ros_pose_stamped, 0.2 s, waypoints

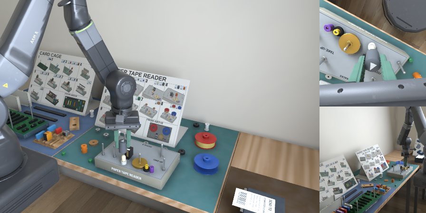R 368 -226 870, 0 1 -100, -55 84 0, 28. Base. Camera -280 -650 1389, 82 37 -43, 42 -91 4
pose: {position: {x: 0.3684, y: -0.2258, z: 0.8699}, orientation: {x: -0.287, y: 0.958, z: 0.003, w: 0.001}}
gripper: {position: 0.0277}
base: {forward: 0.0000, left: 0.0000, turn_left: 0.000}

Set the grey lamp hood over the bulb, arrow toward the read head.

pose: {position: {x: 0.3679, y: -0.2295, z: 0.8635}, orientation: {x: -0.286, y: 0.958, z: 0.002, w: 0.001}}
gripper: {position: 0.0000}
base: {forward: 0.0001, left: 0.0000, turn_left: 0.000}
